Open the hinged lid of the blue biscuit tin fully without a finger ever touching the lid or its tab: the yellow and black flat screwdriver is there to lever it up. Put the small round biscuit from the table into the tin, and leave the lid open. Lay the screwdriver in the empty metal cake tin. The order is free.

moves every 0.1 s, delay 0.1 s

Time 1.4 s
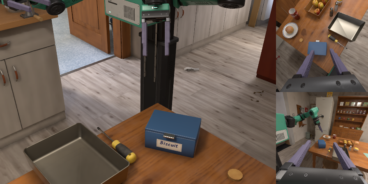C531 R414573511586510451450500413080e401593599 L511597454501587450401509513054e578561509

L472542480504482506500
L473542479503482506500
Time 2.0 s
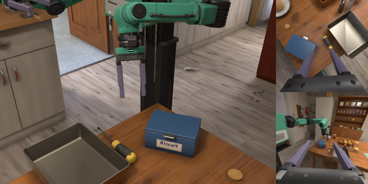C531 R414573511586510451450500413080e401594599 L494624441508591459403497474054e560570489

L485535484501482507500
L489533485500482507500
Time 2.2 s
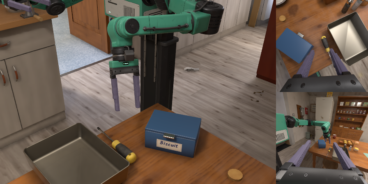C531 R414574511586510451450500413080e401594599 L491633437509592462408493461054e555574486

L493528487499485507500
L497521491499488506500
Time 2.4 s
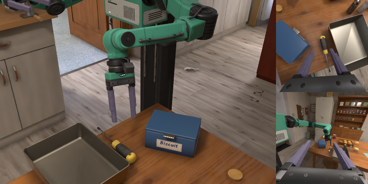C531 R414574511586510451450500413080e401594599 L488640434510592463415489449054e550578484

L499512495500492504500
hold
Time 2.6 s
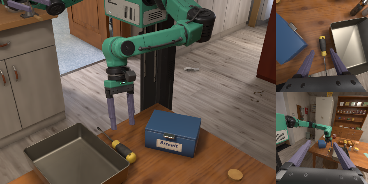C531 R414573511586510451451500413080e401594599 L488644432509593464420485442054e548580484

hold
hold
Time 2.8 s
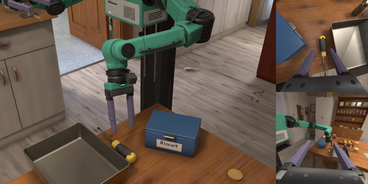C531 R414573511586510451451500413080e401594599 L488645432509593464420485441054e548580484

hold
hold
L501498501
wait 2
L500500501
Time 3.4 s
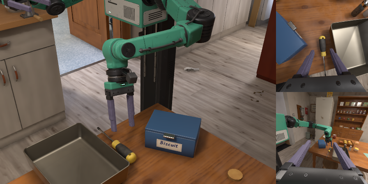C531 R414573511587510451451500413080e401594599 L488645432509593464420485442054e548580484

L501509497
L502520492
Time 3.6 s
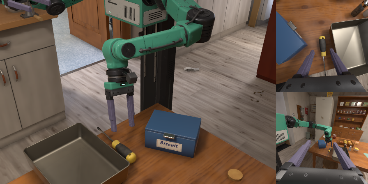C531 R414573511587510451451500413080e401594599 L488645431509593464420485442054e548580484

L502528489
L503530488
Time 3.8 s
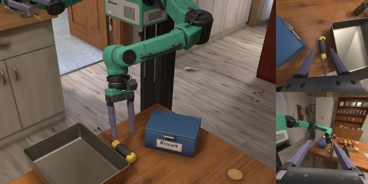C531 R414573511586510451451500413080e401594599 L488650429509593464420485441054e547581484

L503525491
L502518494
